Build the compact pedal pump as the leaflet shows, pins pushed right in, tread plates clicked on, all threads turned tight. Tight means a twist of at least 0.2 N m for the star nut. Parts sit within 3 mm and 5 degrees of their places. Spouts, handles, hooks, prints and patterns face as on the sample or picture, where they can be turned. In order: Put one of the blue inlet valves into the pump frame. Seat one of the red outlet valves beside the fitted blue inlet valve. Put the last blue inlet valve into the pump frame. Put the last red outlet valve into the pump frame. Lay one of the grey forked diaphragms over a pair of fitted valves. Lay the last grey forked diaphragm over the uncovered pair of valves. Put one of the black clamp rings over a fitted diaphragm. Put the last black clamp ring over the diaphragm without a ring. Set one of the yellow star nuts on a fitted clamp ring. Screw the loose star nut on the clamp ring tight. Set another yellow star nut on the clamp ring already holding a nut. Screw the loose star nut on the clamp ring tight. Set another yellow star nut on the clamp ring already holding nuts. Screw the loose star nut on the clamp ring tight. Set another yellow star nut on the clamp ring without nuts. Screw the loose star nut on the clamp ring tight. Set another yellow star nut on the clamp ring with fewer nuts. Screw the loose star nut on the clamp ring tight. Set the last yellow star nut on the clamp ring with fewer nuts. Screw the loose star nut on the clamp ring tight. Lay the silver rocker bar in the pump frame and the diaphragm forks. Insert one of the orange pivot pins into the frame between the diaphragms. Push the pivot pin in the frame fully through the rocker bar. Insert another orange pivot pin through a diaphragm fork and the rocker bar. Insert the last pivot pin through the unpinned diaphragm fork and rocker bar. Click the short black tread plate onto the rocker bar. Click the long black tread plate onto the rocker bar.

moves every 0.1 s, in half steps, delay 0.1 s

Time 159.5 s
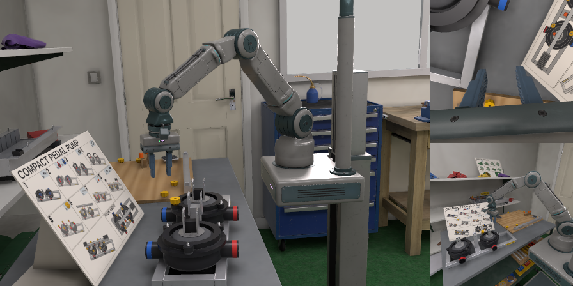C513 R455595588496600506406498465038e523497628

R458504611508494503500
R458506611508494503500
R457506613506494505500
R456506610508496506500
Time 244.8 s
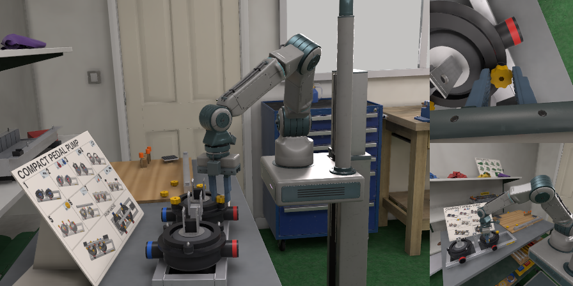C513 R501604548503600502586498449029e567508590

R506496499502550501500
R506496499503520500500
hold
hold
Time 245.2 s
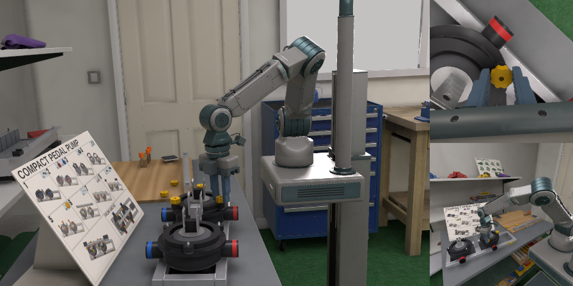C513 R502604548503600502572499430029e569509589

R504496501502498501510
R504496501502498501504
hold
hold
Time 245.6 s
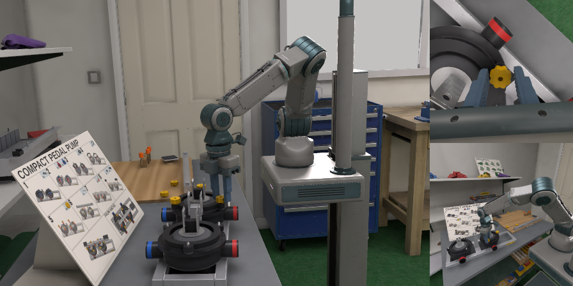C513 R502604548503600502572500430033e569509589

R501502498501492498500
R501502498498456499500e492496504
R501502498497416498500
R501500498497394498500
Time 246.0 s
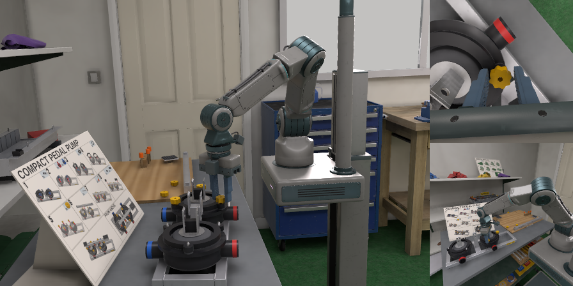C513 R502604548502600503589499454033e568508590

R501500498496388495500
R500500497495388496500
R501500498495388496500
R501500498497388498500
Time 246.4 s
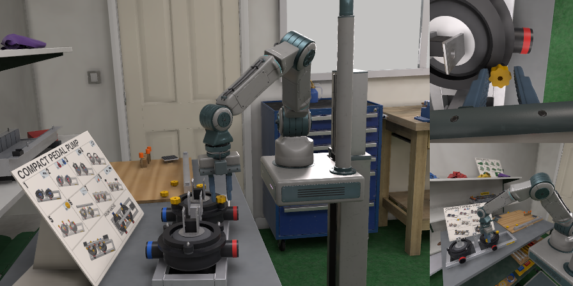C513 R502604548503600503595497530033e561504595

R501500498498388496500e475488519
R503500500498388496500
R502500501495390496500
R499500502495390496500
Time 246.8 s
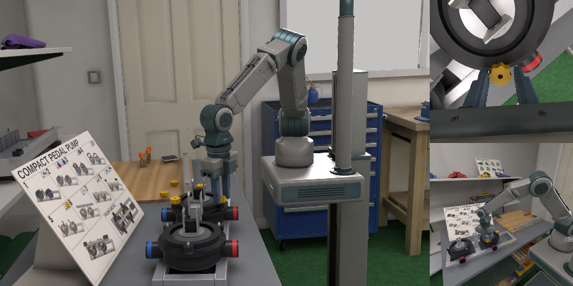C513 R502604548503600503546496589033e556501599

R499500502497398498500
R500500500498434499500
R500500500500474500467
hold
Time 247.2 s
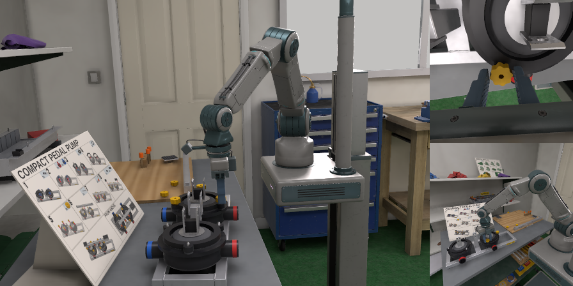C513 R502604548503600502498498600029e552500602

R500500500500500500500
hold
R500500500500508500500
R500498500502544501500
R500498500502584501500e525510481
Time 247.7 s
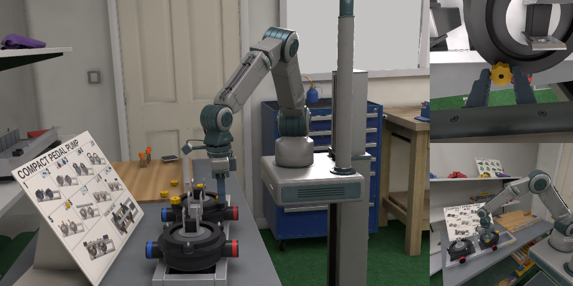C513 R502604548503600502503498600029e553500601

R499498502503606502500
R500498503506610502500
R500498503506610502500
R502498504506610502500
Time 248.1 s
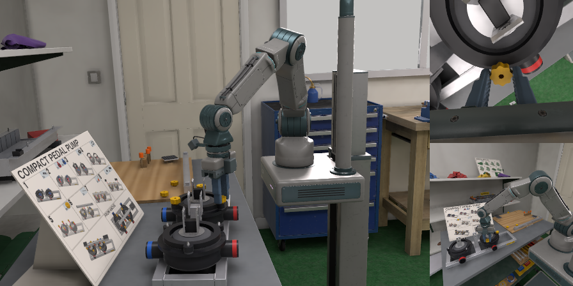C513 R502604548503600501569497572029e559502597

R502498504507610500500
R504498505507610500500
R504498505507610500500e533522473
R505498506504610501500
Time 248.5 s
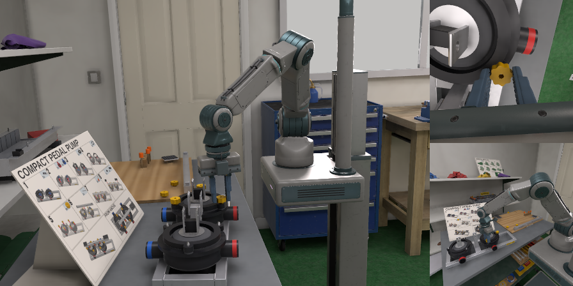C513 R501604547502600501600498502029e564506593

R505496506504610501500
R507496508506604502500
R508496506504568501500
hold
